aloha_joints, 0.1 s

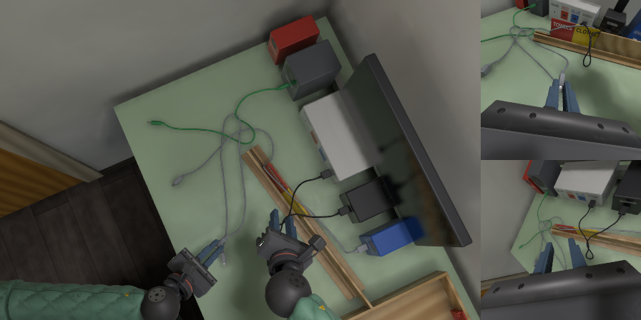R joints 77 65 -113 123 17 -39 -77, 685 -270 1015, 65 28 -71, 2 -94 -35, 29. L joints 10 15 -64 108 -31 -61 -128, 563 -162 866, 81 -26 -53, -35 -93 -8, 9. Torso joints 912. Base. Camera 597 -188 2133, 15 5 -99, 42 -91 2
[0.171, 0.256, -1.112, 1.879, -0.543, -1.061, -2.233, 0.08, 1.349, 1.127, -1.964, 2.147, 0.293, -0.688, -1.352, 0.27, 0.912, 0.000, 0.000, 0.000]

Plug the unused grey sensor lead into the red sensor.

[0.224, 0.306, -1.153, 1.876, -0.536, -0.936, -2.271, 0.00, 1.349, 1.128, -1.965, 2.147, 0.292, -0.687, -1.352, 0.27, 0.912, 0.000, 0.000, 0.000]
